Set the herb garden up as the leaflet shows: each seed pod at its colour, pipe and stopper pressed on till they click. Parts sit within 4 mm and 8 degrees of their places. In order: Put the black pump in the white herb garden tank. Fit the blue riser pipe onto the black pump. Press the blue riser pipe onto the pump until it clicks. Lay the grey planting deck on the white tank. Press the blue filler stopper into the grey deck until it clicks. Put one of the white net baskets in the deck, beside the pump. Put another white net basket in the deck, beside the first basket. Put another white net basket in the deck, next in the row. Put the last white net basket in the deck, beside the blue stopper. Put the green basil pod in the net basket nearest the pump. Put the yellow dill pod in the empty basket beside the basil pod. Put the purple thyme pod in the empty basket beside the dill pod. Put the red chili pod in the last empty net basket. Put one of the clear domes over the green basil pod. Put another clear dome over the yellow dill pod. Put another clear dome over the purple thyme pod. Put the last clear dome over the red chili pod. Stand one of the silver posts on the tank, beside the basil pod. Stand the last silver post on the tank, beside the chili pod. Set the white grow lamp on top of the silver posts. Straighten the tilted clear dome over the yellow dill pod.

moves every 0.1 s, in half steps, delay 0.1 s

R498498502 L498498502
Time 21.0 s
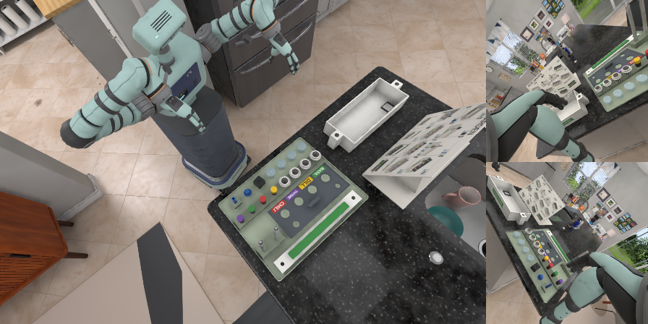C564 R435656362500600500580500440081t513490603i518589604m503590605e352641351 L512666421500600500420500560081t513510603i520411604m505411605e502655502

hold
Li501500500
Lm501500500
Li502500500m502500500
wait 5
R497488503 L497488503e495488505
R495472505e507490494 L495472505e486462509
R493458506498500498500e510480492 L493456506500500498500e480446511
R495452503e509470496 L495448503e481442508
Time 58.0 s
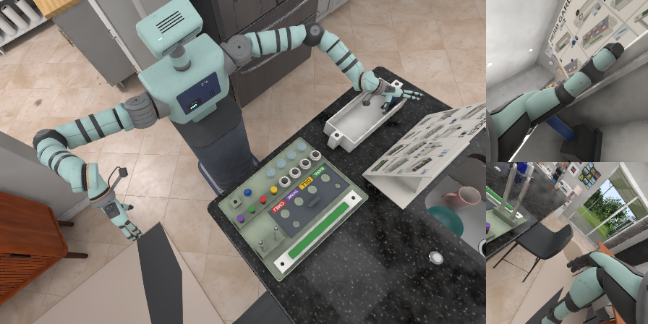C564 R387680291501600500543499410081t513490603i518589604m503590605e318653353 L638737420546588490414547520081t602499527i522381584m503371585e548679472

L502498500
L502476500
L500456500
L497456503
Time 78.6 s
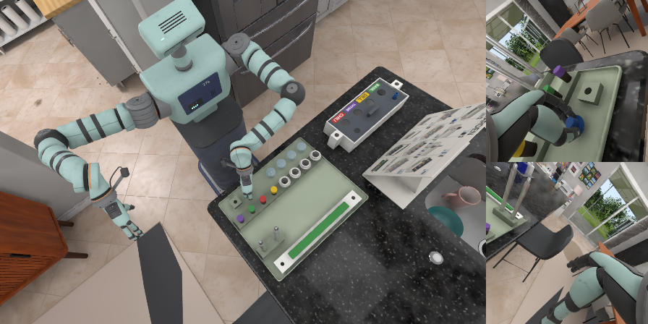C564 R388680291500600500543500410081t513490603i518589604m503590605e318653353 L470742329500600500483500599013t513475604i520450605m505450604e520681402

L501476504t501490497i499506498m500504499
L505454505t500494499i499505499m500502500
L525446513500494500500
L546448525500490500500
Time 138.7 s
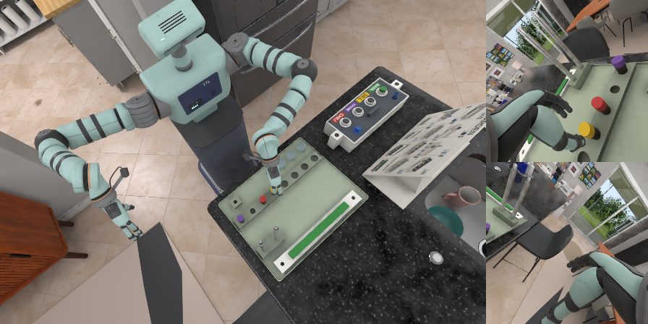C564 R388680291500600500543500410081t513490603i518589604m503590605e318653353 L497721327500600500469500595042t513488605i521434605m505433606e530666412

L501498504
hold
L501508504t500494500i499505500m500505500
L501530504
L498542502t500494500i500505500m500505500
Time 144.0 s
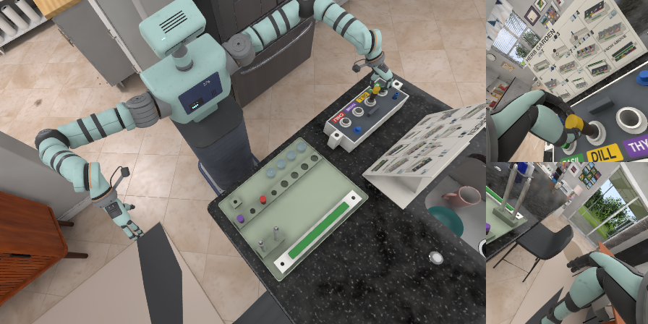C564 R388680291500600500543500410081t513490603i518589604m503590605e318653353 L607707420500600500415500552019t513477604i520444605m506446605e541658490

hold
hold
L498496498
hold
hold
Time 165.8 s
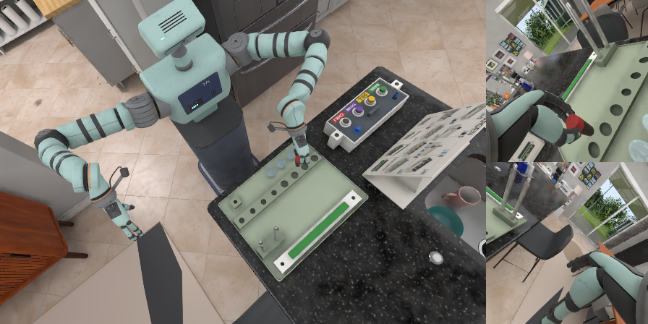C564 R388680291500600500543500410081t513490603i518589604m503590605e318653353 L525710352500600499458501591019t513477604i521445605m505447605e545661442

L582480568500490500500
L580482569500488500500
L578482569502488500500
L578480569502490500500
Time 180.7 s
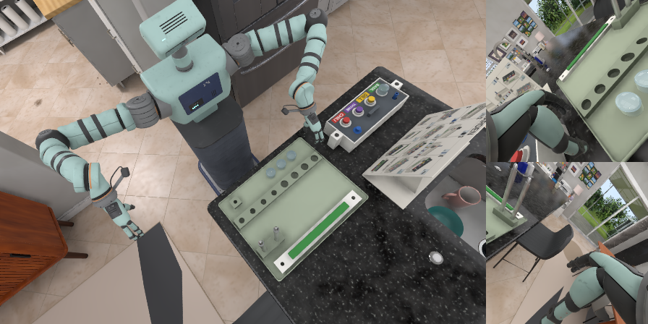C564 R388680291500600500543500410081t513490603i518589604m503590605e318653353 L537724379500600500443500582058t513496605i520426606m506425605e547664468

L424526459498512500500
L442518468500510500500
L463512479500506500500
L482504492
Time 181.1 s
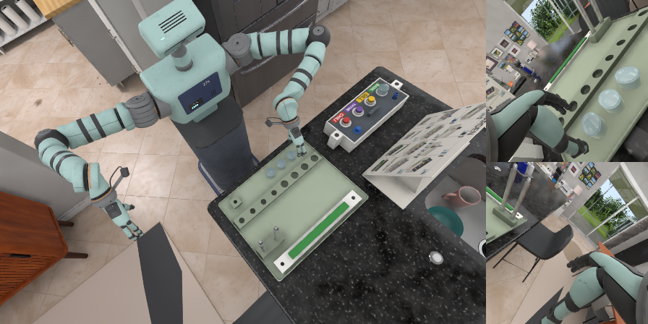C564 R388680291500600500543500410081t513490603i518589604m503590605e318653353 L521730370500600500450500587058t513496605i520426606m506425605e548668452

L494500501
hold
hold
hold
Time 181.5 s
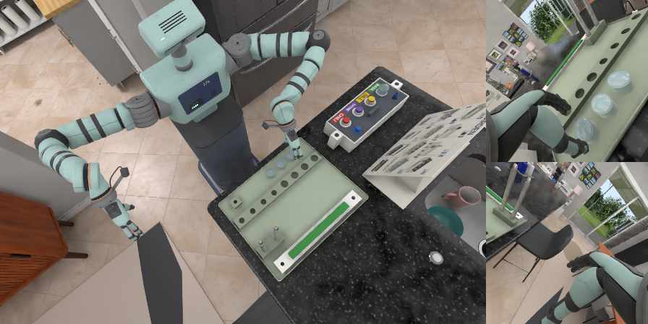C564 R388680291500600500543500410081t513490603i518589604m503590605e318653353 L519731368500600500451500587058t513496605i520426606m506425605e548669450

hold
hold
L503498503
hold
hold
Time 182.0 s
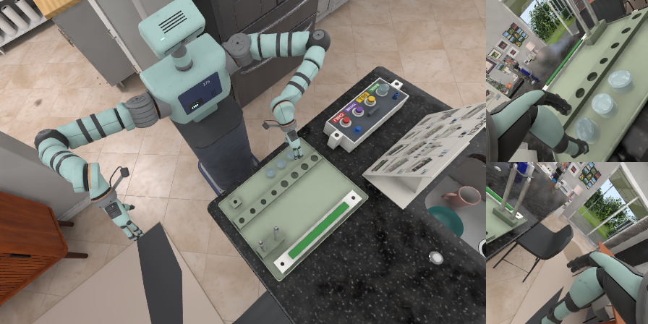C564 R388680291500600500543500410081t513490603i518589604m503590605e318653353 L519731368500600500451500587058t513496605i520426606m506425605e548669450

hold
L498520502t500495500i500504500m499505500
L498542502
L501542504t500495500i500504500m500505500
L501534504t500496500i500504500m500505500
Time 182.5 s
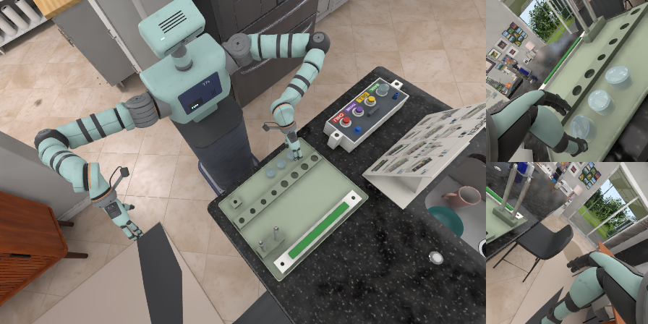C564 R388680291500600500543500410081t513490603i518589604m503590605e318653353 L519736368500600500451500587052t513493605i520429606m505429605e548673449

L500518502t500496500i500505500m500505500
Lt500496500i500505500m500505500
Lt500496500i500505500m500505500
Lt500496500i500505500m500505500
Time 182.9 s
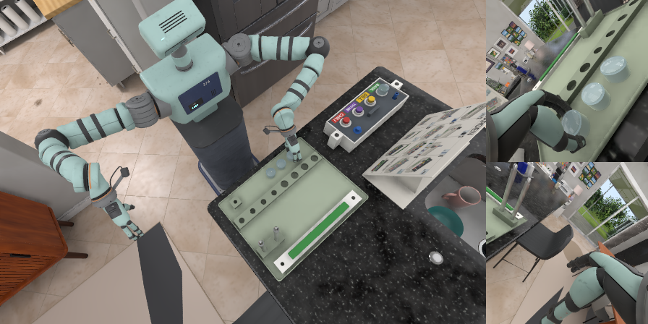C564 R388680291500600500543500410081t513490603i518589604m503590605e318653353 L519741368500600500451500587042t513489605i520434606m505435605e548676449

Lt500496500i500506500m500505500
Lt500501500i500501500m500503500
Lt500496499i500502499m500501499
Lt500490499i499503499m500502499
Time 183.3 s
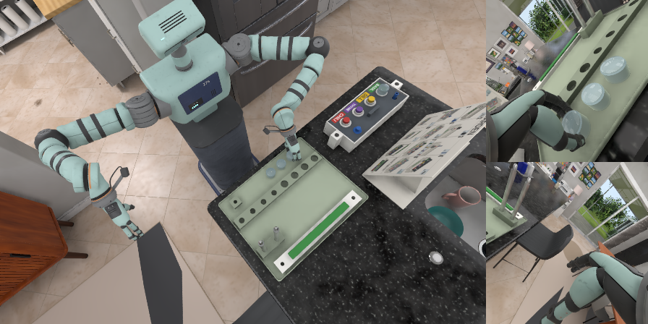C564 R388680291500600500543500410081t513490603i518589604m503590605e318653353 L519741368500600500451500587037t513488605i520438606m505439606e548676449

Lt501487498i499505499m500504498
hold
Li500507499m500506499
L501494504
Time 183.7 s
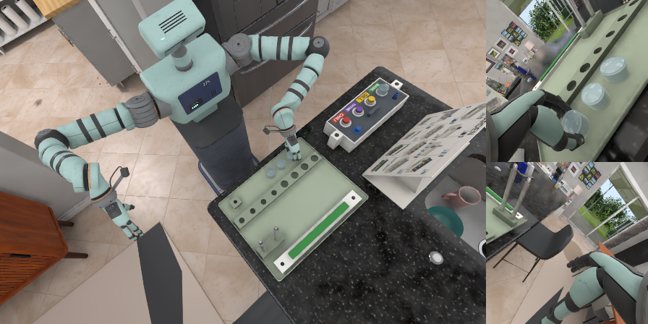C564 R388680291500600500543500410081t513490603i518589604m503590605e318653353 L519741368500600500451500587035t513486604i520437605m505439605e548676449

L501474504
L508452507
L527442519500496500500
L548442531500490500500
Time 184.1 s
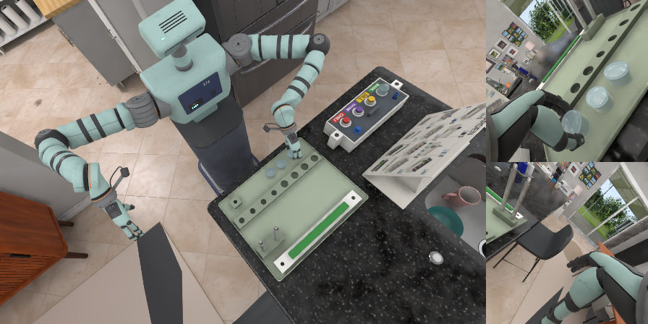C564 R388680291500600500543500410081t513490603i518589604m503590605e318653353 L520736369500600500451500587035t513486604i521438605m505439605e548672451

L570450542500486500500
L584458549500486500500
L589464554500486500500
L589464552500486500500
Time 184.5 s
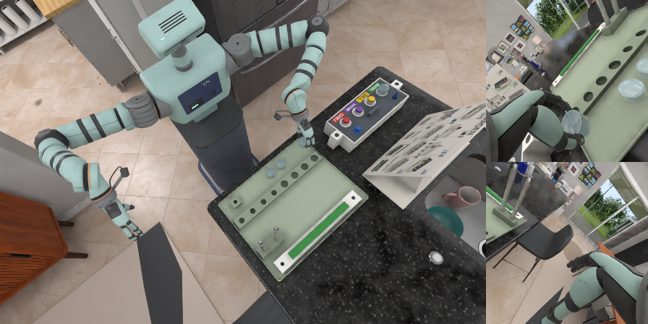C564 R388680291500600500543500410081t513490603i518589604m503590605e318653353 L534725377500600500444500583035t513486604i521438605m505439605e548665465

L589464550500486500500
L589464552500486500500
L589466552500484500500
L589468552502484500500
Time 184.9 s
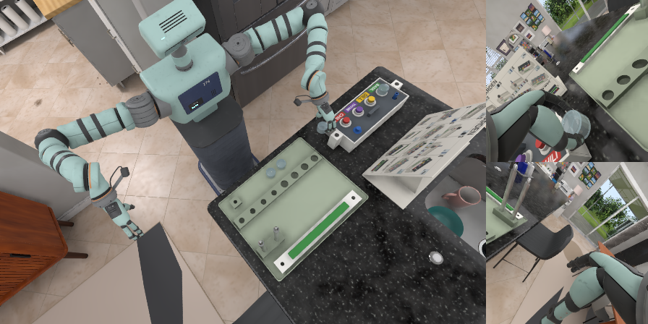C564 R388680291500600500543500410081t513490603i518589604m503590605e318653353 L554718389499600499435500576035t513486604i521438605m505439605e544660481

L589472554502484500500
L591476554500484498500
L591480554500484498500
L591484554500484500500
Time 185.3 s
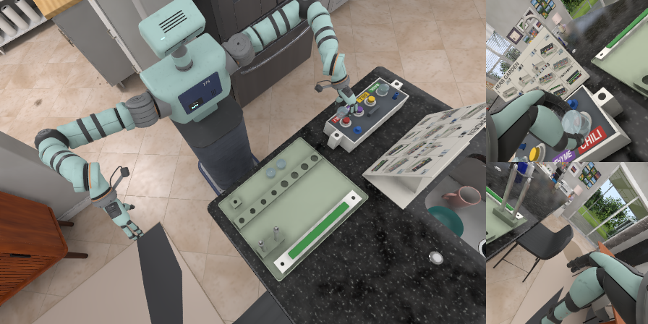C564 R388680291500600500543500410081t513490603i518589604m503590605e318653353 L575712401499600499426500568035t513486604i521438605m505439605e541657489

L591484554500484500500
L591486552502484498500
L587496551502484498500
L575508545500486498500
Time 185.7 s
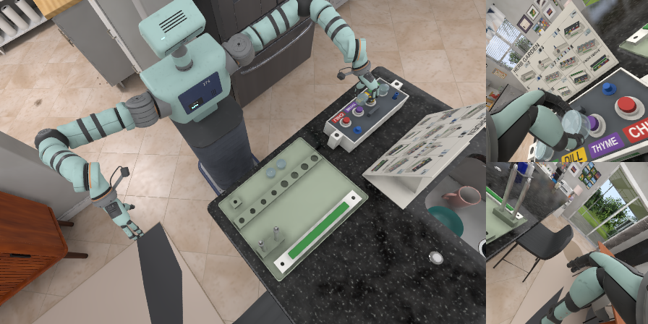C564 R388680291500600500543500410081t513490603i518589604m503590605e318653353 L595709413499600500419499558035t513486604i521438605m505439605e540657491

L547522529500492498500
L517530513e504502491
L503520503
hold
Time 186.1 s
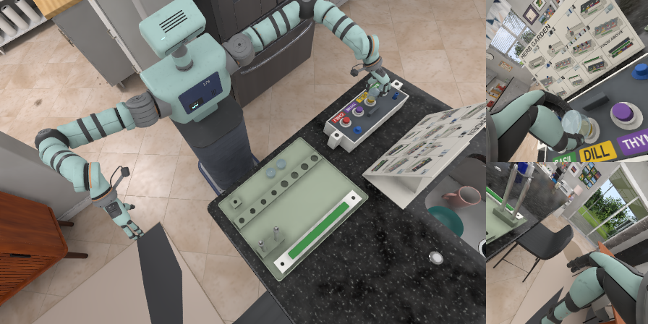C564 R388680291500600500543500410081t513490603i518589604m503590605e318653353 L607714420499600500415500553035t513486604i521438605m505439605e541659489

hold
hold
hold
hold
hold
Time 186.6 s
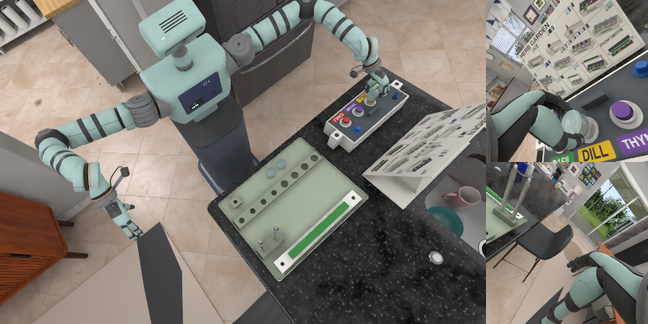C564 R388680291500600500543500410081t513490603i518589604m503590605e318653353 L607715420500600500415500553035t513486604i521438605m505439605e541659489

L496496499
hold
Lt502488498i498506499m500505498
hold
hold
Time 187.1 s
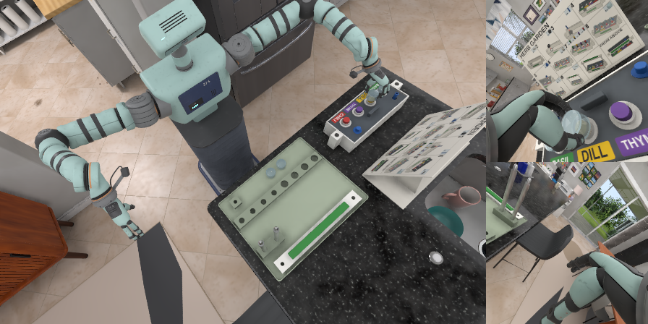C564 R388680291500600500543500410081t513490603i518589604m503590605e318653353 L606715419500600500415500553035t513486604i520438605m505439605e541659489

L502510502502500500500
L506524501506500499500
L504528499
L500528500502500500500
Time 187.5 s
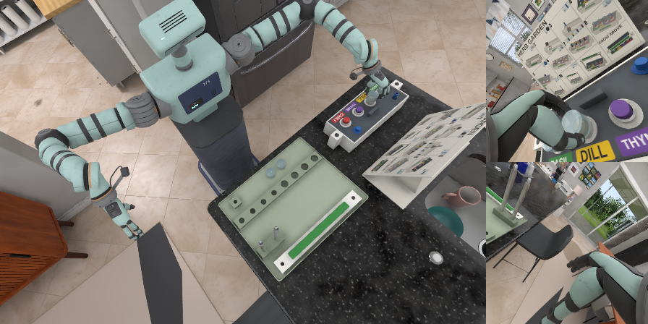C564 R388680291500600500543500410081t513490603i518589604m503590605e318653353 L607718419500600502415499553035t514486604i519438605m505440605e542660488

L498516500
L498502502t500489499i500506499
hold
hold
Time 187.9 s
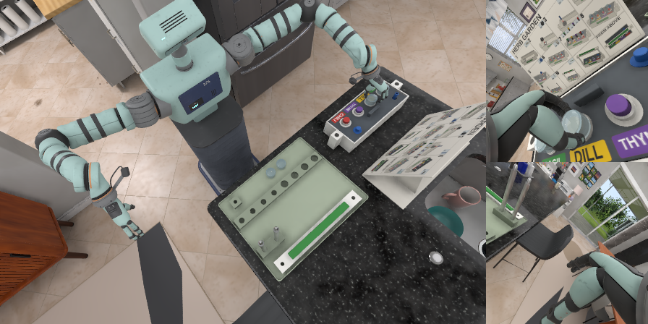C564 R388680291500600500543500410081t513490603i518589604m503590605e318653353 L608722419500600503415499553035t514486604i520438605m505440605e543661487

hold
hold
Lt500491498i499505499m500503499
L498498502500502500500t500497500i500502500m500501500
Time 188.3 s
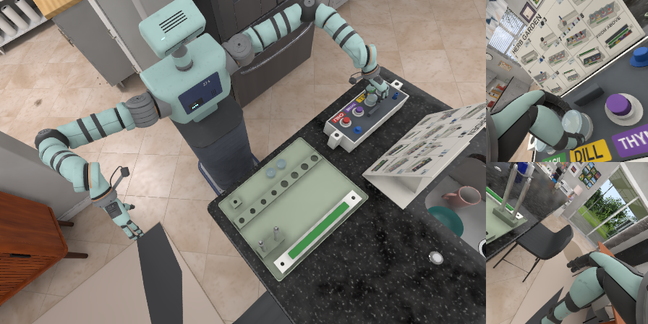C564 R388680291500600500543500410081t513490603i518589604m503590605e318653353 L608722419500600503415499553035t514486605i520438605m505440605e543661487

Lt500501500i500499500m500499500
L498492500500502500500t500501500i500498500m500499500
L498470500t500501500i500498500m500498500
L494446499500502500500t500502500i500498500m500498500
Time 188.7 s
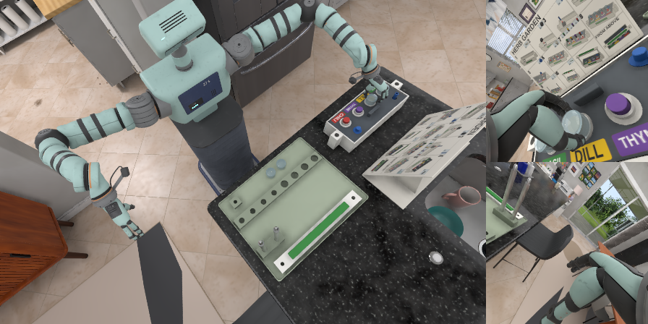C564 R388680291500600500543500410081t513490603i518589604m503590605e318653353 L608721419500600503416499554038t514488605i520437605m505438605e543661487

L477440491500506500500t500505500i500494500m500493500
L457450479500508500500t500509500i500490500m500489500
L433474463498512500500t499506500m500490500
L414498451498516500500
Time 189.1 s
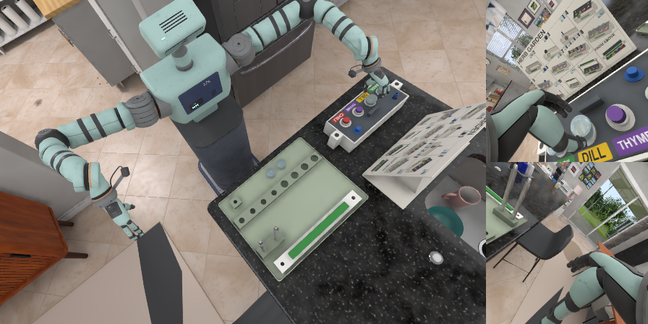C564 R388680291500600500543500410081t513490603i518589604m503590605e318653353 L603711417500600503418499557049t514493605i520430605m506431605e541658489

L407510447500516500500
L405512447500516502500
L405512447498516502500
L405514447498514500500
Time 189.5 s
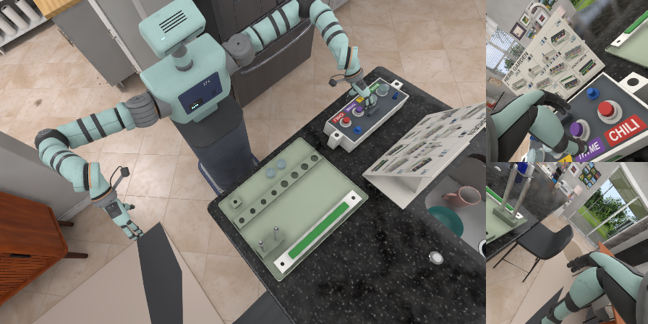C564 R388680291500600500543500410081t513490603i518589604m503590605e318653353 L583712405501600503425499567058t513496605i520426605m506426605e541657489

L407516448498514500500
L407516448498514502500e513504464
L407520450500514502500e515506454
L409522450500514502500e515510448
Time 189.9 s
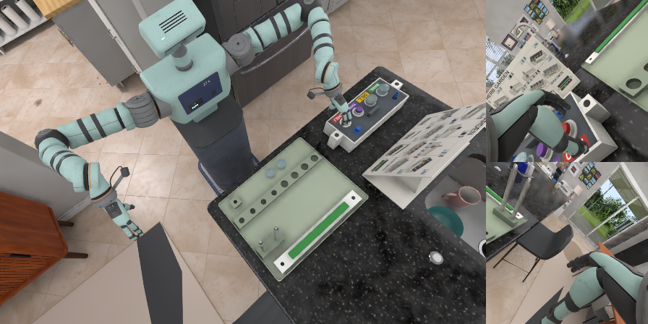C564 R388680291500600500543500410081t513490603i518589604m503590605e318653353 L563716392501600501433500574058t513496605i520426605m506425605e544659483

L409522450498514502500
L409522448498516500500
L409522448498518500500
L409522450498516502500
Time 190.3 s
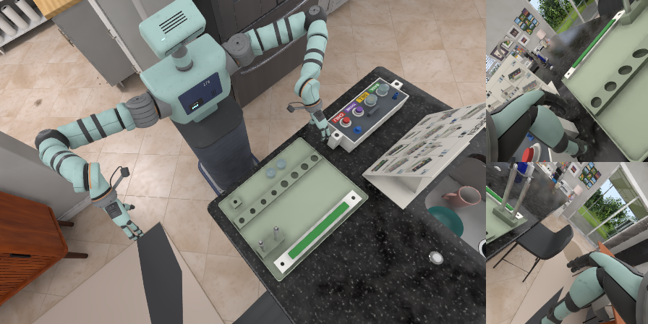C564 R388680291500600500543500410081t513490603i518589604m503590605e318653353 L542722380501600501442500581058t513496605i520426605m506425605e547662470

L409522450498516502500
L409522450498516500500
L412522452498514500500
L417520457498514500500e484518417
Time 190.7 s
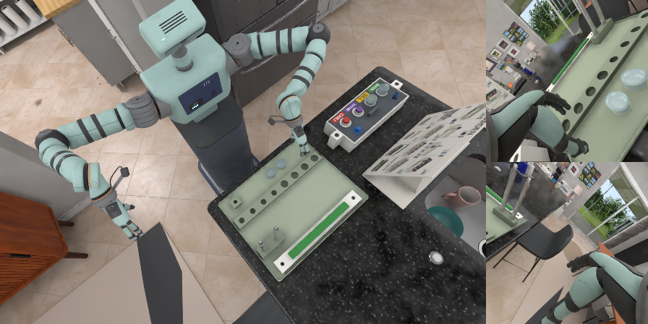C564 R388680291500600500543500410081t513490603i518589604m503590605e318653353 L522727368500600501452500588058t513496605i520426605m506425605e548667452

L436514467498510500500
L457508479500506500500
L479502490500504500500
hold
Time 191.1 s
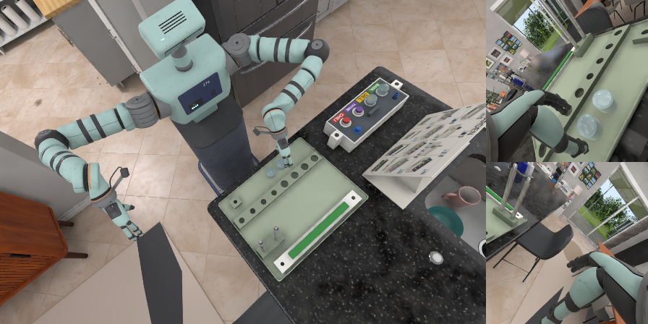C564 R388680291500600500543500410081t513490603i518589604m503590605e318653353 L508731359501600500459500591058t513496605i520426605m506425605e545670437

hold
hold
hold
hold
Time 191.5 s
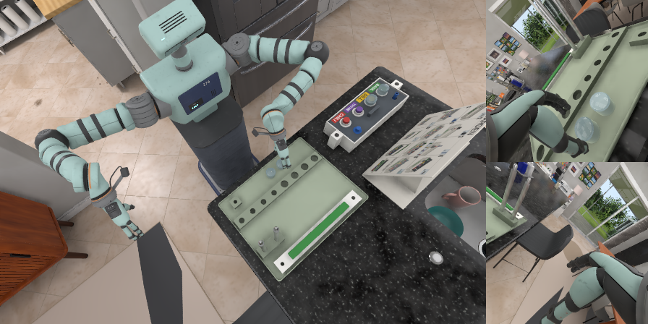C564 R388680291500600500543500410081t513490603i518589604m503590605e318653353 L507731359501600500460500592058t513496605i520426605m506425605e545671437

hold
L501498504
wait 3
L500520502498500502500t500496500i500505500m500505500
L498542502
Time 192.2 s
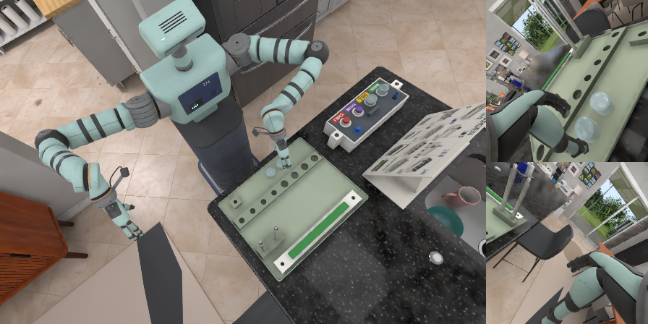C564 R388680291500600500543500410081t513490603i518589604m503590605e318653353 L507732359500600500460500592058t513496605i520426605m506426605e545671437

L499542504t500496500i500505500m500505500
L501534504t500496500i500505500m500505500
L500518502t500496500i500505500m500505500
L500504502t500496500i500505500m500505500
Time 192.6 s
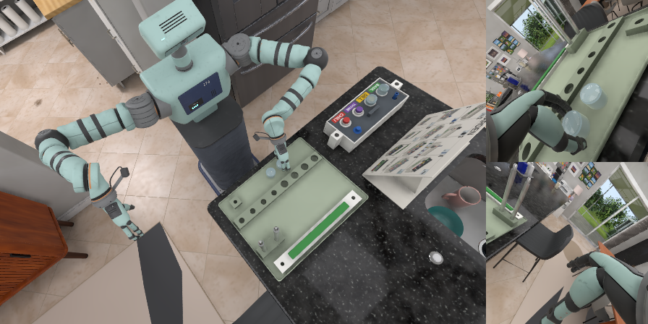C564 R388680291500600500543500410081t513490603i518589604m503590605e318653353 L507741359499600500460500592046t513491605i520433605m505432605e545677437

Lt500496500i500505500m500505500
Lt500496500i500505500m500505500
Lt500496500i500505500m500505500
Lt500501500i500500499m500505500
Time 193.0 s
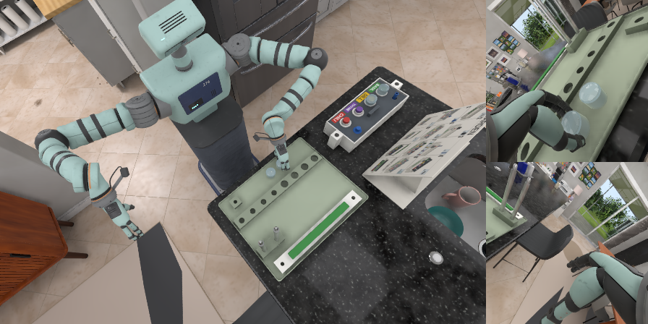C564 R388680291500600500543500410081t513490603i518589604m503590605e318653353 L507741359500600500460500592038t513488605i520438606m505438605e545678436

Lt500496499i500502499m500501499
Lt500490499i499503500m500502499
Li499504500
Li499505499m500503499
Lt501492499m500504499
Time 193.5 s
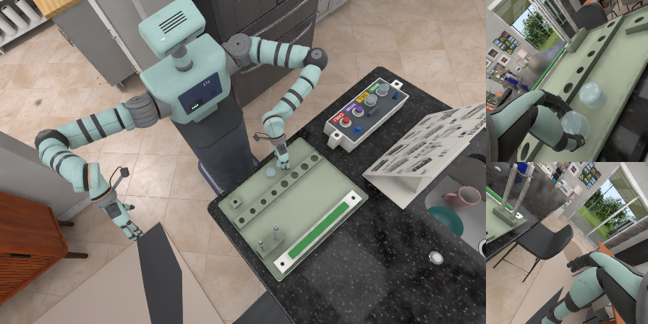C564 R388680291500600500543500410081t513490603i518589604m503590605e318653353 L507741359500600500460500592036t512487605i520438606m506439605e545678436

L501494504
L501474504
L508452507
L526444517
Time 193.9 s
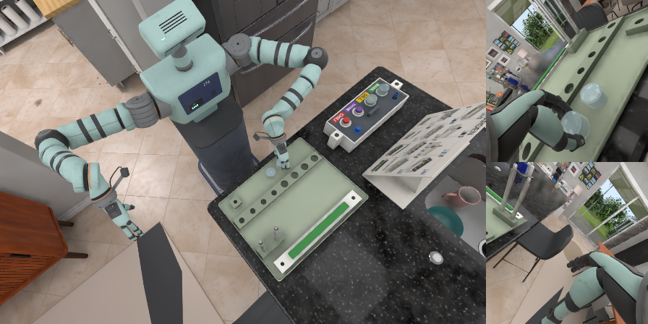C564 R388680291500600500543500410081t513490603i518589604m503590605e318653353 L507739359500600500460500592036t513487605i520439605m506439605e545676437

L547444529
L568456541
L584466549
L589470552
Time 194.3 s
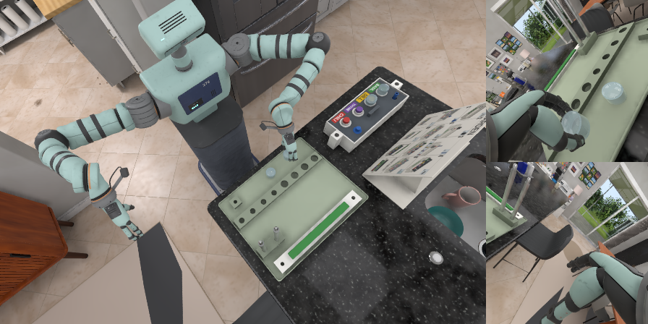C564 R388680291500600500543500410081t513490603i518589604m503590605e318653353 L517728365500600499460500592036t513487605i520439605m506439605e547668449

L589470550t501490499i500505500m500504499
L586470549t501488498i500506499
L587470551m499505499
L589470550
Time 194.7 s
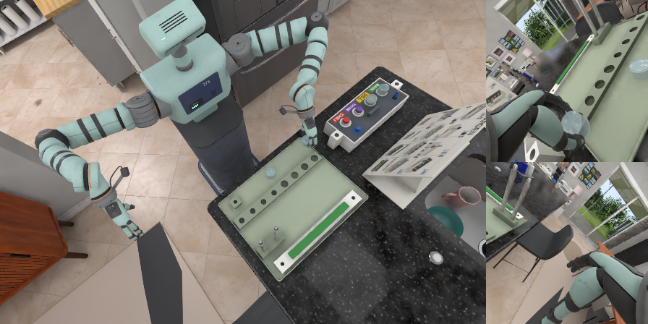C564 R388680291500600500543500410081t513490603i518589604m503590605e318653353 L537722376499600499460500592036t513487605i520438605m506439605e547663469

L589470550i499507499
L587470551
L589472550
L589474550
